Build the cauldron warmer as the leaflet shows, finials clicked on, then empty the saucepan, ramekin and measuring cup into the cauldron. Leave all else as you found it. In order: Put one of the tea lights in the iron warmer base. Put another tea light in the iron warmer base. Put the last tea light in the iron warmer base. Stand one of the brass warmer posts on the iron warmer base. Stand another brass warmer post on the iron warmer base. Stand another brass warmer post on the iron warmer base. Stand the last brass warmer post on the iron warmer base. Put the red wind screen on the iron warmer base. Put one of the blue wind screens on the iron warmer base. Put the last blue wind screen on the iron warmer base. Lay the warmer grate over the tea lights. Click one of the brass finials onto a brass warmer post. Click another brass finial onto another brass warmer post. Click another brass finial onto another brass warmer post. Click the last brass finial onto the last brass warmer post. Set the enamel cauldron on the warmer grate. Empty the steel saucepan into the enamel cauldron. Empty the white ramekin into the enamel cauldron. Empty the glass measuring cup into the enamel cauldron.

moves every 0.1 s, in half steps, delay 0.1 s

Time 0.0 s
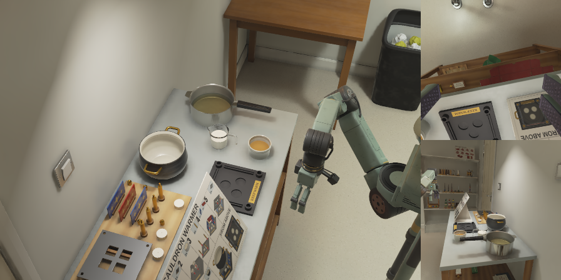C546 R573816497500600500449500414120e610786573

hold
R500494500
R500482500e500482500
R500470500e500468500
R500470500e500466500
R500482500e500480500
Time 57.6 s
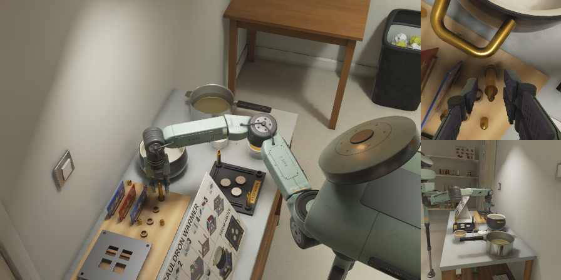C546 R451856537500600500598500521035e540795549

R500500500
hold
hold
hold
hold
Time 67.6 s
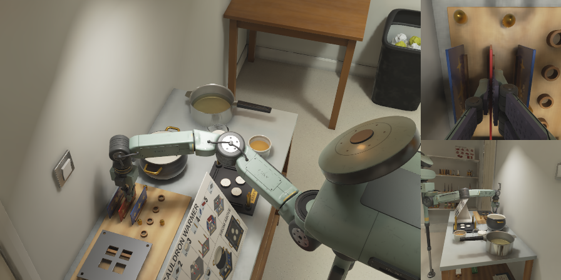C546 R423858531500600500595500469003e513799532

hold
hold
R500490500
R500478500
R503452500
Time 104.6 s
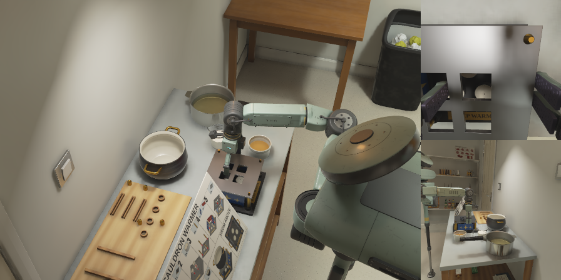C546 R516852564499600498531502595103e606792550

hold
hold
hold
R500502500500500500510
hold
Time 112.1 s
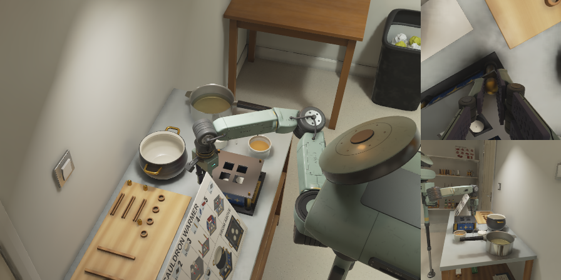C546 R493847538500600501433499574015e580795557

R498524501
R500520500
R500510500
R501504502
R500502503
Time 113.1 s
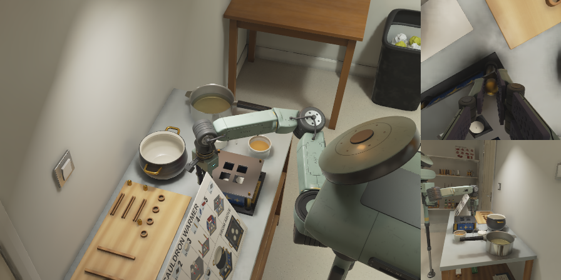C546 R493847538500600500433500574015e581795557

hold
hold
R500500500
hold
R500496500
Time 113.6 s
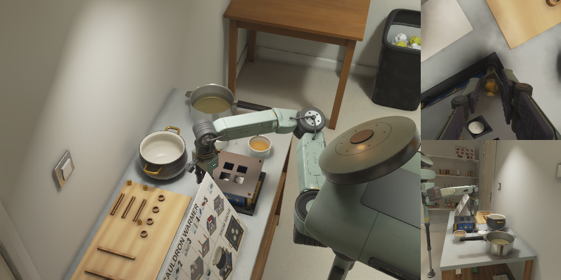C546 R493847538500600500433500574028e581795557

R500484500
R500470500
R497456500
R485452504500496500503
R464462510501490502500
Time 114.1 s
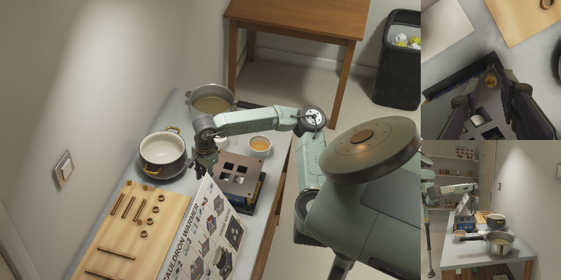C546 R492840538500600500433500574028e580793556

R439472515503482503500
R417478520504474502500
R406482525505470503500
R400488524505470503500
R397494527504468505500
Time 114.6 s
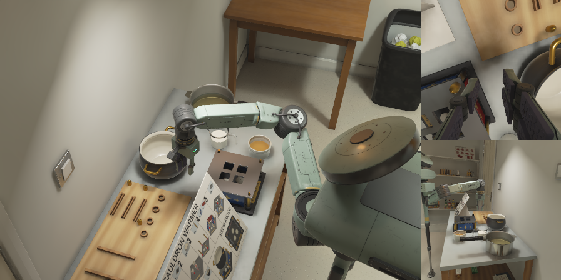C546 R473833543498600502419497559031e564791555

R396498525504468505500
R399504526505468506500
R396510525505468506500
R397516527505468506500
R399520526505468506500
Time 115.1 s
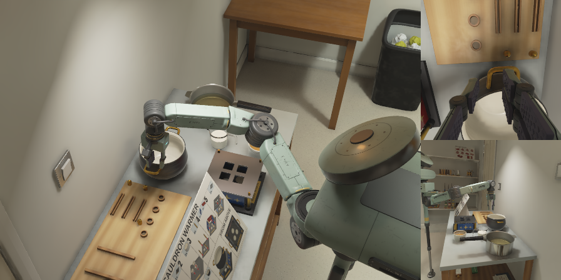C546 R446834549494600503406493533031e540794549

R403526524505470506500
R407530523505472506500
R420538520505476506500
R443546514504484505500
R468546509503490503500
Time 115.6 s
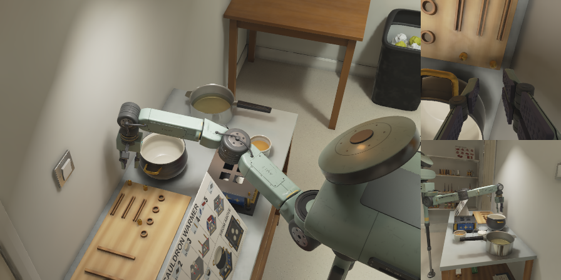C546 R422842555489599504401489508031e517800536

R487538506
R495524504
R500512500501500502500
hold
hold
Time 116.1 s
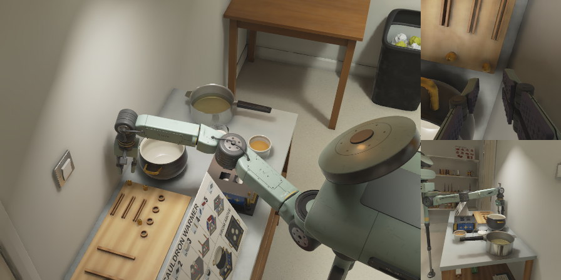C546 R420849555488599504401488505031e514805534

hold
R500506500
R500516500
R500534500
R500554500
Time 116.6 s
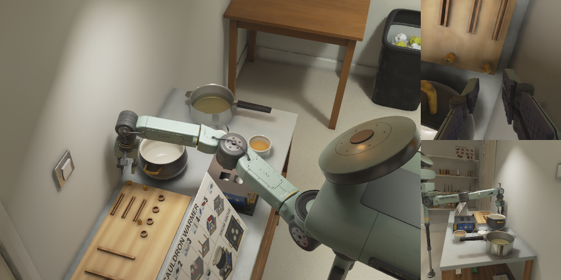C546 R420851555487599504401487505031e515805535

R501566502
R500562500
R500550500
R500536500
R500524500500500500469
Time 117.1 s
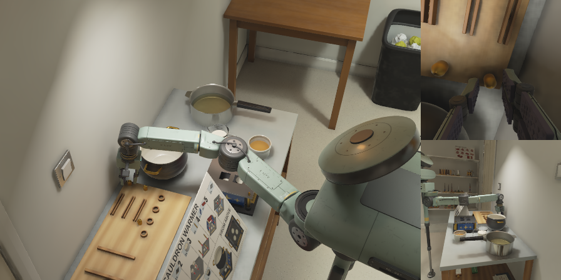C546 R420866555488599504401487505031e516812538

R500512500
hold
hold
R500498500
hold
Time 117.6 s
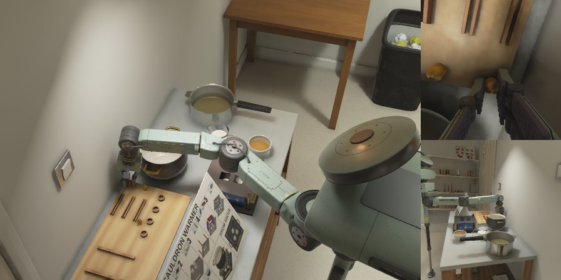C546 R420868555488599504401487505016e516814539

hold
hold
R500494500
R500482500
R500462500
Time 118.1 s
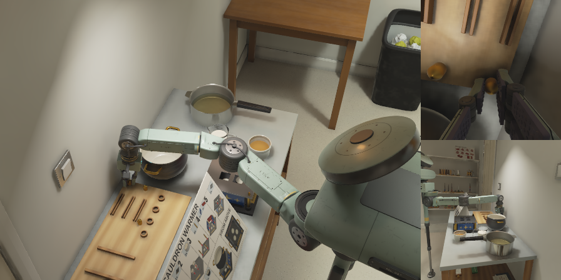C546 R420867555488599504401487505015e516814539

R500436500
R506414500
R518402503
R539404509499500498500
R563416515497500497500
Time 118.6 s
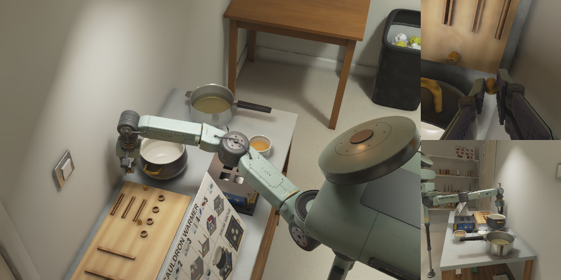C546 R422847556488599505401487505015e517805537

R581436518496500495500
R593450521498500494500
R602460524498500494500
R604470524498500494500
R604476524498500494500
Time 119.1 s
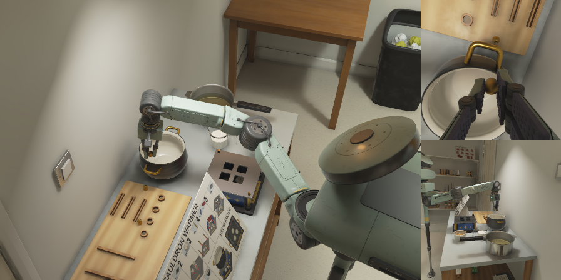C546 R445832561491599503401490505015e535796547

R604482524498500494500
R606490526496500495500
R608496529498500494500
R608504529496500493500
R608510529
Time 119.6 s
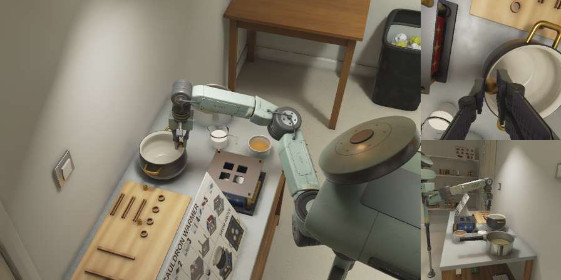C546 R473828569495600502400494505015e560793555

R605518529496500495500
R604522527498500494500
R594526525498500494500
R578524521
R554526514497500497500
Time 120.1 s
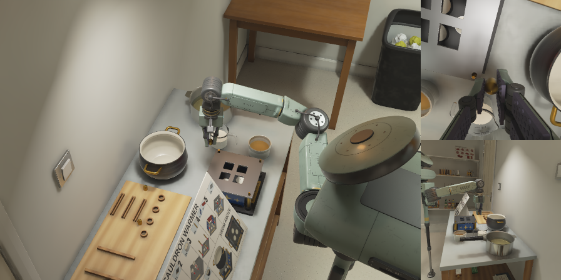C546 R500834576498600501400498505015e584796557

R528526508
R510522502
R503512500
hold
R500500500
